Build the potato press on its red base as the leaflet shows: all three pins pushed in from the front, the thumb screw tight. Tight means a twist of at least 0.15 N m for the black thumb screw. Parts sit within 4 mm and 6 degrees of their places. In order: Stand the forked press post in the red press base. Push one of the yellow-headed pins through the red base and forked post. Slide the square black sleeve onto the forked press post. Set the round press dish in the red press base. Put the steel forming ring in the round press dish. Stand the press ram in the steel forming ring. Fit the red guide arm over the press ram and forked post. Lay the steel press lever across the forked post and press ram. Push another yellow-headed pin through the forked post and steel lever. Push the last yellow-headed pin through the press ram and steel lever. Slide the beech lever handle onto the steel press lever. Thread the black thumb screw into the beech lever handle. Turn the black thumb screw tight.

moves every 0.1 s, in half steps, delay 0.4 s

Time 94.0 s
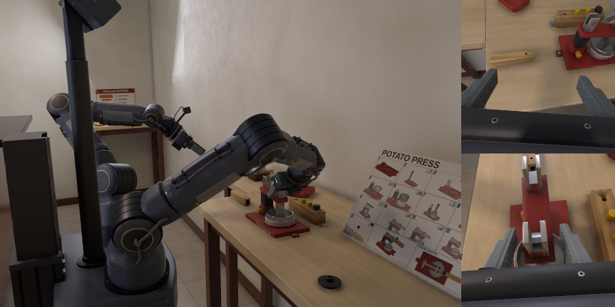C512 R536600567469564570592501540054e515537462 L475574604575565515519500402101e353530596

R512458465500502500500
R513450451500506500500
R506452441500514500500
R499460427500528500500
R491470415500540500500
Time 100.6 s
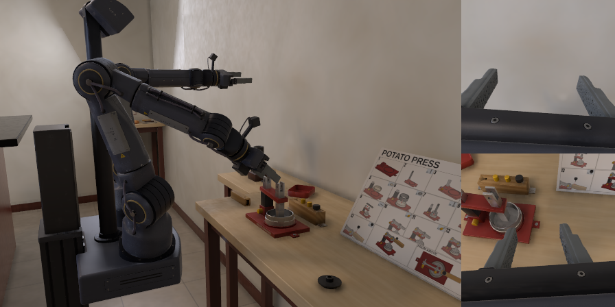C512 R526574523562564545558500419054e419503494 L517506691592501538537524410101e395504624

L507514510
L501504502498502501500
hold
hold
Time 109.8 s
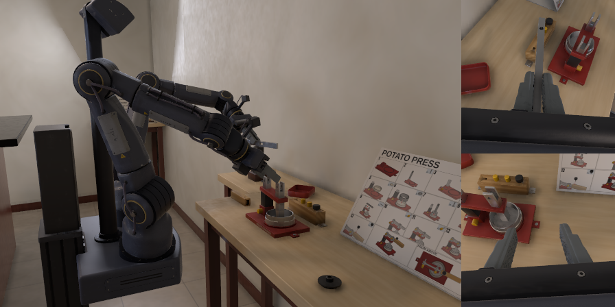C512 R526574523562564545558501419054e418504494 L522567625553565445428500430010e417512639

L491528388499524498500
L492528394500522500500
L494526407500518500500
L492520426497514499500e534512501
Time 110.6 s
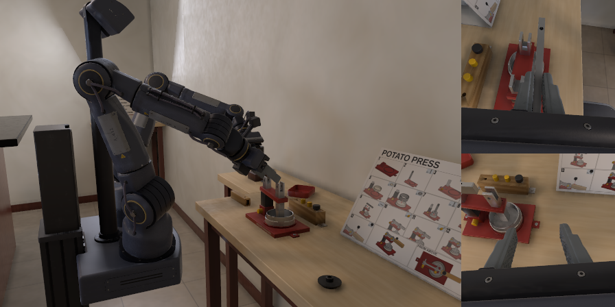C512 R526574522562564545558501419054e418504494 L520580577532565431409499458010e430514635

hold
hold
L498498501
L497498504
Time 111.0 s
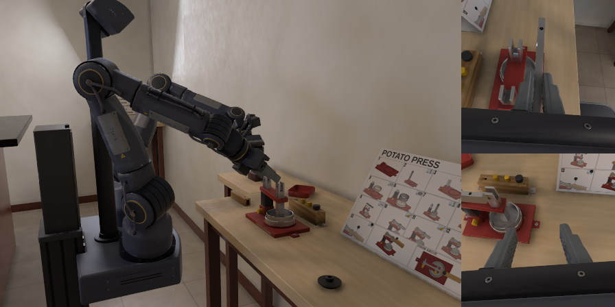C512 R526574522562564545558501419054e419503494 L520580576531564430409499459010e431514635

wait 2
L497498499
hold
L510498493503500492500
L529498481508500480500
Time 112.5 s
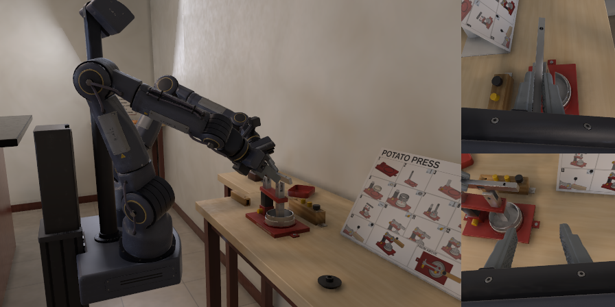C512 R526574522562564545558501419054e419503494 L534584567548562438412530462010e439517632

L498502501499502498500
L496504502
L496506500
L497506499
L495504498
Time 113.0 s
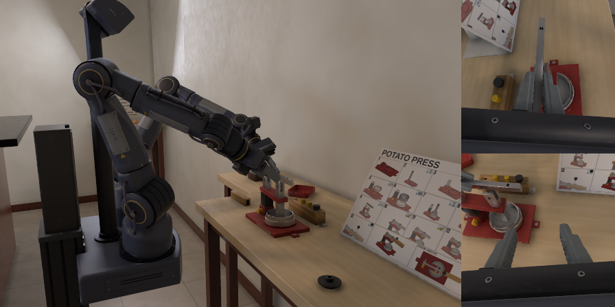C512 R526574522562564545558501419054e418503494 L534584567548561438413531463010e440517632

L495500498498500501500
L496498500495500512500
L498498501490500525500
L500498500488500529500
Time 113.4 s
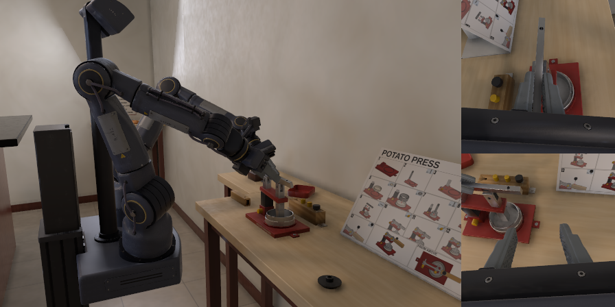C512 R526574522562564545558501419054e418503494 L534586567548561437412531463010e440518633

L500500500486500530500
L500502500489500523500
L501504502493500517500
L500500500496500509500
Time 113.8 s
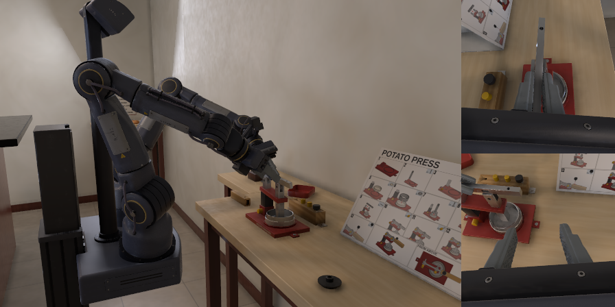C512 R526574522562564545558501419054e418503494 L534586568541564434409518462010e442518632

hold
hold
hold
L498510501
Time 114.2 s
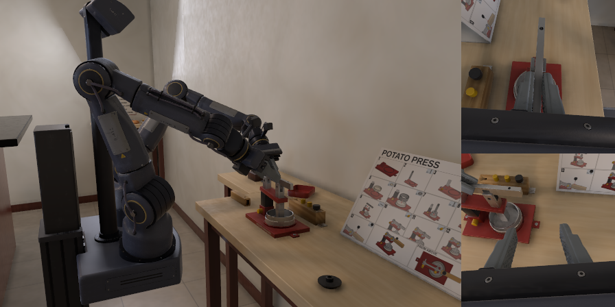C512 R526574522562564545558501419054e418503494 L535587568530565430408501461010e447521631

L498522501
L498522501
L498512501
L497506499
L497500499
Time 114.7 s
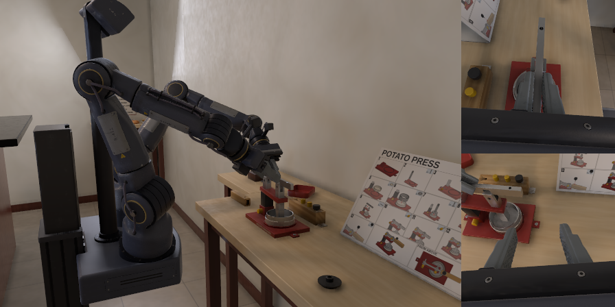C512 R526574522562564545558501419054e418503494 L535589568530565430408501461010e448522631

hold
hold
L498500501500500500512
hold
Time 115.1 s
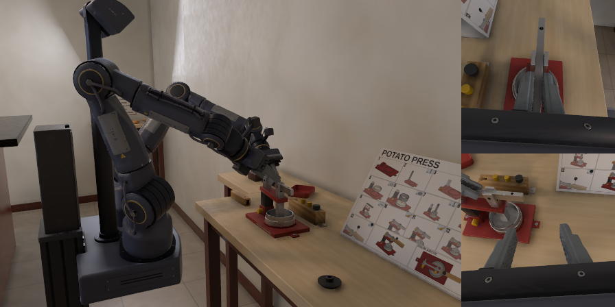C512 R526574522562564545558501419054e418503494 L535592568530564430408501461010e449523632

hold
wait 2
L497498499
hold
hold
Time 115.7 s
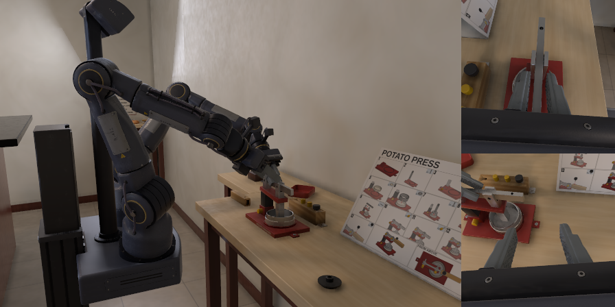C512 R526574522562564545558501419054e418503494 L535592568530564430408500461022e449523632

L490476516
L484454535500502500503
L485448541504504498500
L493460535507510496507
L512478523519526493500
L530496516530540489508
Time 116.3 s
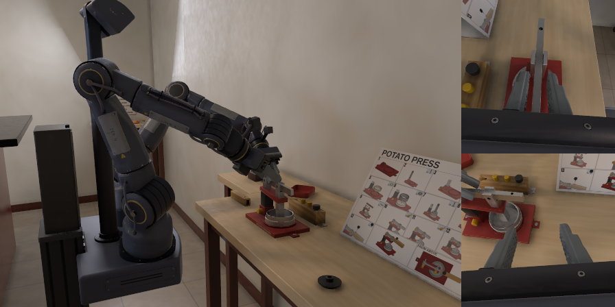C512 R526574522562564545558501419054e418503494 L534589570530564430408501461022e448522632

L538504512536546487500
L538504514538548486500
L536506513538546486500
L536508513535546485500
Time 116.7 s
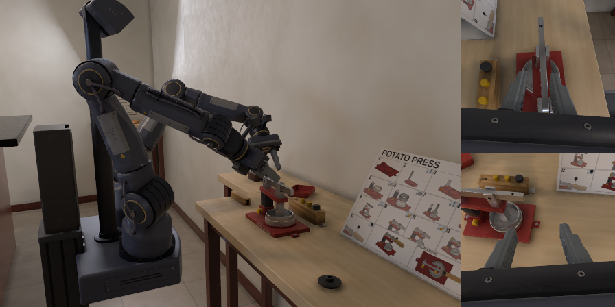C512 R526574523562564545558501419054e419503494 L535582577524570433404508474030e445520632

L535512516535548485500
L533518517538546486503
L530522514538546486500
L529526512537548484500
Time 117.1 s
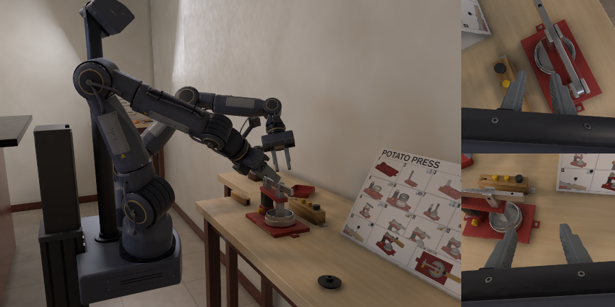C512 R526574522562564545558501419054e418503494 L543583580510585448403520513030e458527624

L527532513537548484500
L523536515536546487500
L522538513536546487500
L522538513535544485500
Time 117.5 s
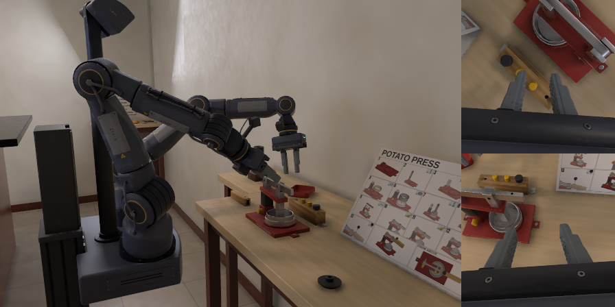C512 R526574522562564545558501419054e418503494 L551588584505595470417521551033e469534613

L519532511531540487500
L514528511526534489500
L507516505516520492500
hold
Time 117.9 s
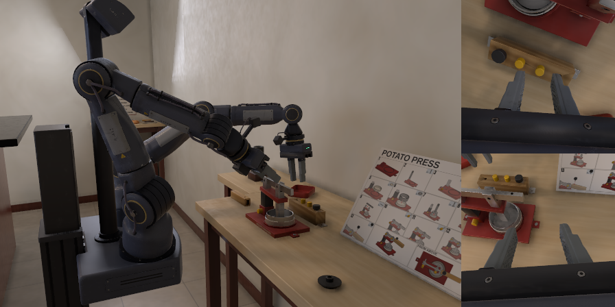C512 R526574522562564545558501419054e418503494 L557596586509599494442510581033e474539605

hold
L498498501
hold
L498502501
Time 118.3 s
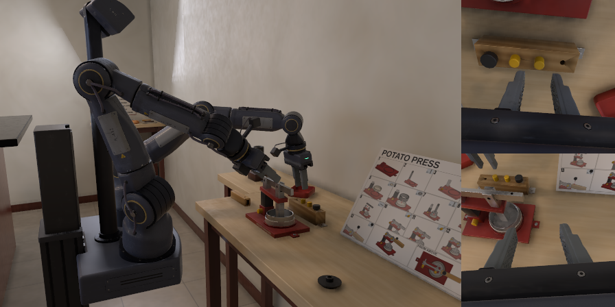C512 R526574522562564545558501419054e418503494 L559601588516598507461500592033e474538602

L499520503
L502540504501500502500
L502548504e515526508
L504544503498500501500e512524510
L502538504
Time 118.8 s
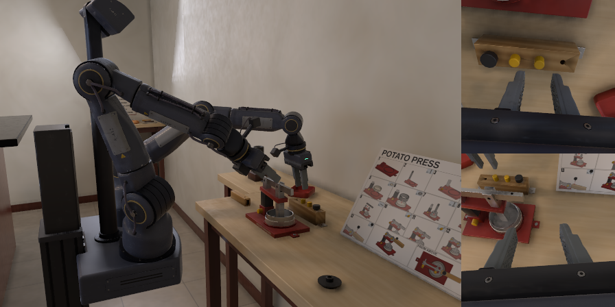C512 R526574522562564545558501419054e418503494 L560603588517598507460500592033e474539602

L502530504
L501514502
hold
hold
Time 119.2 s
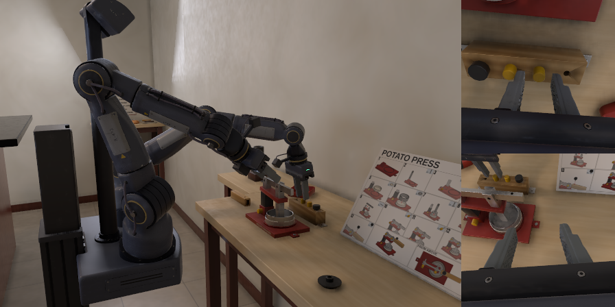C512 R526574522562564545558501419054e418504494 L561613589515599507460500592033e476543603

L497498499500500500467
hold
hold
hold
hold
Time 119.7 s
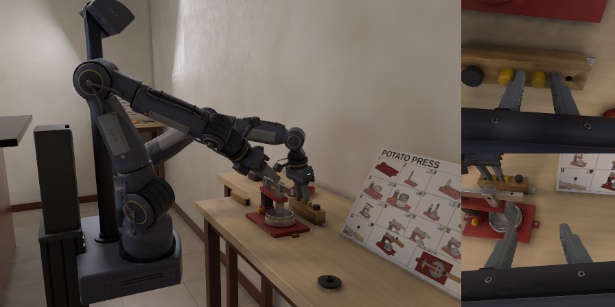C512 R526574522562564545558501419054e418504494 L561615589515599507460500592033e477544603

hold
hold
hold
R495494469 L498480501
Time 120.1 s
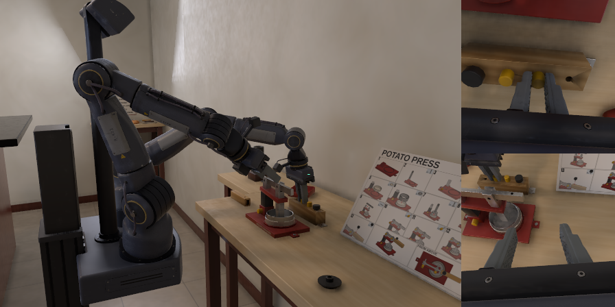C512 R526574522562564545558501419054e418504494 L561615589515599507460500592016e477544603

R493490437 L498462501
R492488417 L497454499
R494490411 L496456502
R494492420 L498458501
R494492434 L498458501503502501500
R495494462 L495456503513514504500
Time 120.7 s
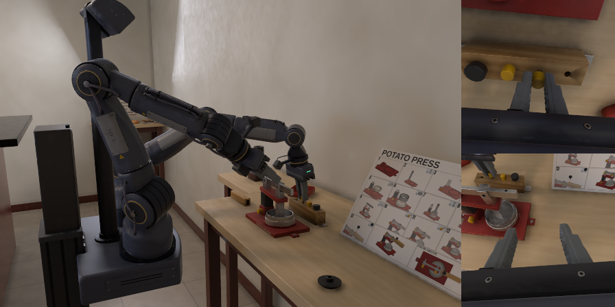C512 R526574516562564545558501419054e417504495 L561611589515599507460500592015e476543603

L489454505525528510500
L485452505534536514500
L482452505538540517500
L477456503538540517500
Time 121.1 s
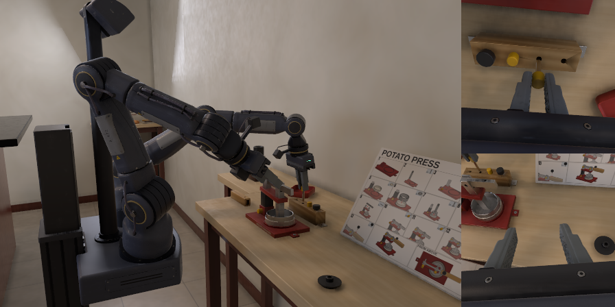C512 R525572499562564545558501419054e419504494 L561602589515599507461499592015e476542601

L472458503539540516500
L470464502539540516500
L464470500538540517500
L459476498538540517500
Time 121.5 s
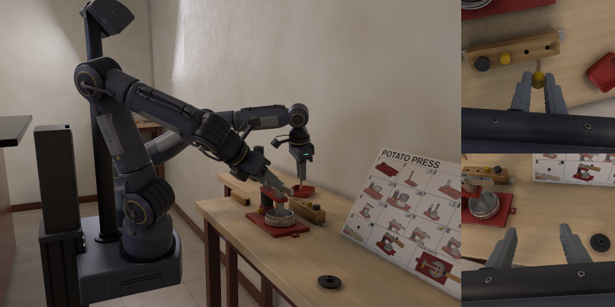C512 R525572497562564545558501419054e419503494 L559591590509595529490472595015e477544589

L455480496538542517500
L451486491537540515500
L446488491537540515500e453448492
L445490489538540517500e456454493
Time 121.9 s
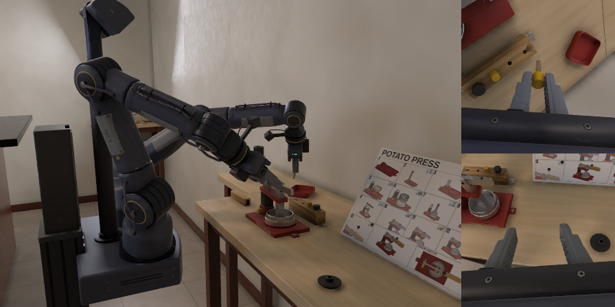C512 R524572497562564545558501419054e419503494 L553585590510586550519449584015e473538585

L447492488538542517500
L446492487538540517500
L446492487538540517500
L448492486538540517500
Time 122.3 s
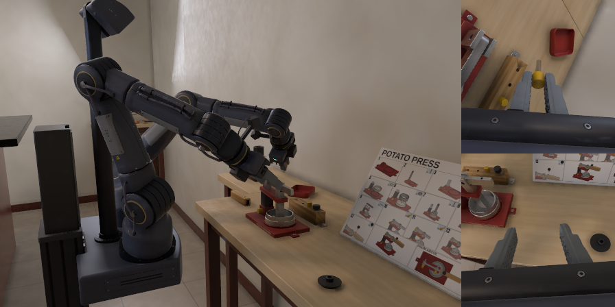C512 R524572497562564545558501419054e419503494 L543581588519571568548433557015e462526583

L446492487538540517500
L448492486537540515500
L447494484537540515500
L446494482538540517500
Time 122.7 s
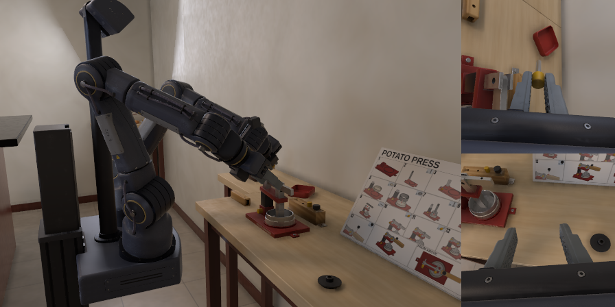C512 R525572497562564545558501419054e420503494 L532580585535553577569430518015e452518580

L448494481538540517500
L453500481538540517500
L461508484538540517500
L471522488537540515500
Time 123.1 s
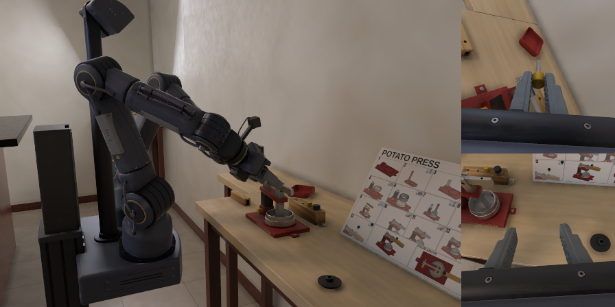C512 R524572497562564545558501419054e420503494 L521579582554536576576440475015e443511579

L480532488537540515500
L488544490538540517500
L497548495535538516500
L514542502527532513500
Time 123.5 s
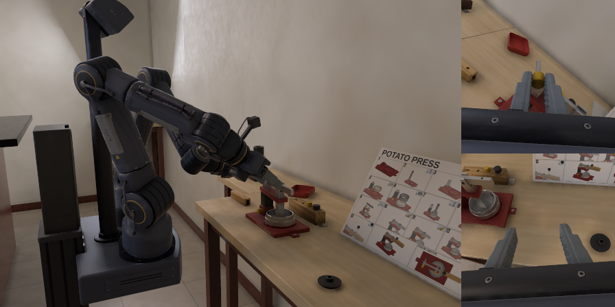C512 R524572497562564545558501419054e420503494 L512579578572524565569462438015e435508579

L524530508521522510500
L518516509512512505500
L506506504
hold
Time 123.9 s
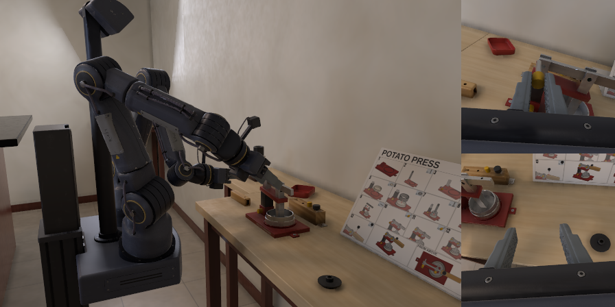C512 R524572497562564545558501419054e420503494 L509588575587517547549490414015e436509577

hold
hold
hold
hold
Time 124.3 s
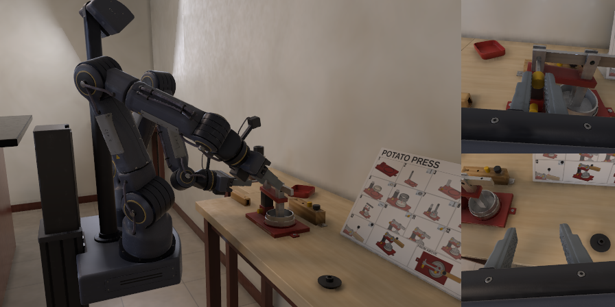C512 R524572497562564545558501419054e420503494 L513592576590517539539501408015e439510576

R497498504
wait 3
L504500504499500498500
L513500507500502496500
L515500508
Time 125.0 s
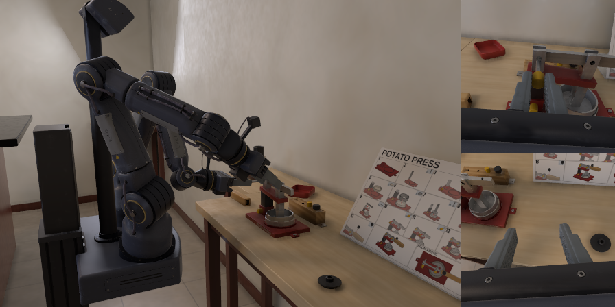C512 R524571497562564545558501419054e419503494 L513592576590517539540500408015e439510576

L512500505
L509500504
L508500507
L505498506
hold
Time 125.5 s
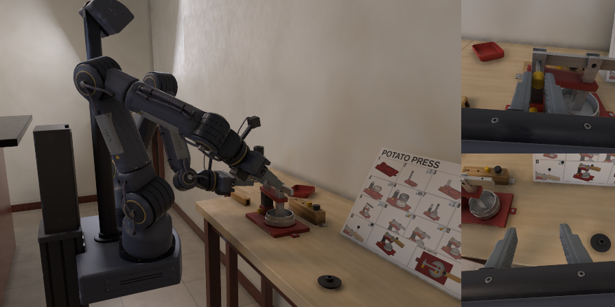C512 R524571497562564545558501419054e419503494 L515592577591515539539500408015e441511576

hold
L509498504
L519498511
L524498512
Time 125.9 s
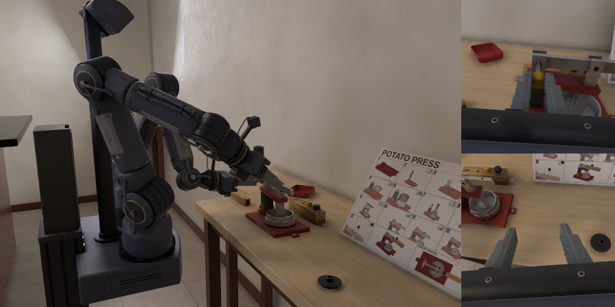C512 R524571497562564545558501419054e419503494 L518593578591516538539500408015e442512577

L524498512
L520498512
L515500508
L507500505
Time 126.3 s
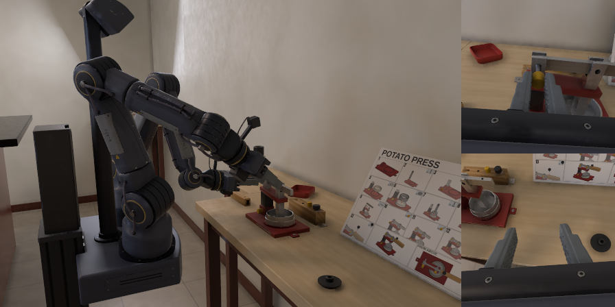C512 R524571497562564545558501419054e419503494 L520593579591516538539500408015e443512578

hold
hold
hold
hold
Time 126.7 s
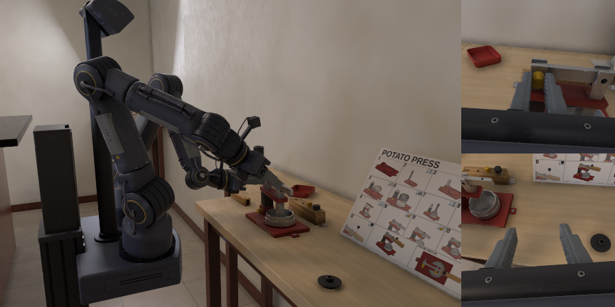C512 R524571497562564545558501419054e419503494 L525593581591515538539500408015e445513579

L498498501500500500516
hold
hold
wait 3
L473486491
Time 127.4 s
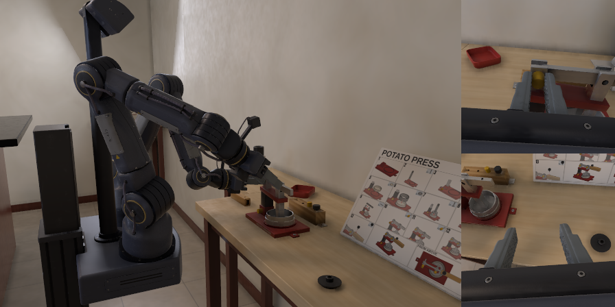C512 R524571497562564545558501419054e419503494 L525593581591515538539500408027e445513579

L451474482496498500500
L455466482487492502500
L478464491477482503500
L503462501466476504500
